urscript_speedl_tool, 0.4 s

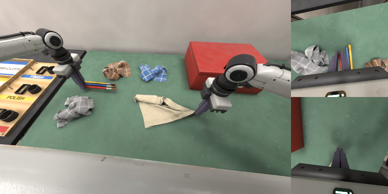R 258 442 228, -1 100 1, -12 1 -99, 2. L -357 442 395, 0 100 -1, 12 1 99, 11. Base. Head 6 54. Camera 1269, 0 81 58, 100 0 0

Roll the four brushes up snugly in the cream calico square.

speedl(in_tool([0.000, 0.000, 0.000, 0.00, 0.00, 0.00]), a=5) # right
rq_move(255) # right
speedl(in_tool([0.010, 0.001, 0.023, 0.00, 0.00, 0.00]), a=5) # left
rq_move(240) # left
set_base([0.000, 0.000, 0.000])
set_head([0.00, 0.00])
